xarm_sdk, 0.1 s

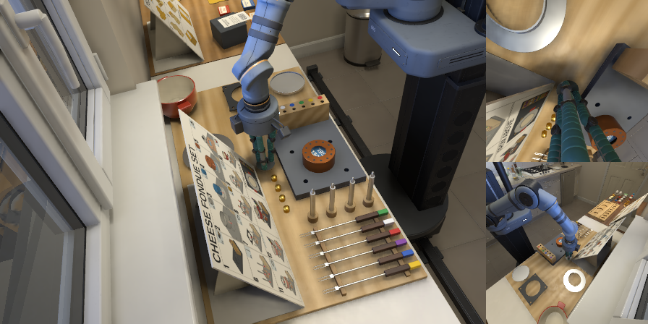R 554 174 837, 0 0 -100, -34 -94 0, 23. Base. Camera 694 929 1662, -7 -68 -73, -96 24 -13
arm.set_servo_cartesian([553.6, 174.5, 837.0, 179.8, -0.1, -19.8])
arm.set_gripper_position(155)
base.move(0.0, 0.0, 0.0)

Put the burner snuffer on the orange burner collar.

arm.set_servo_cartesian([553.8, 174.6, 836.9, 179.8, -0.1, -19.8])
arm.set_gripper_position(1)
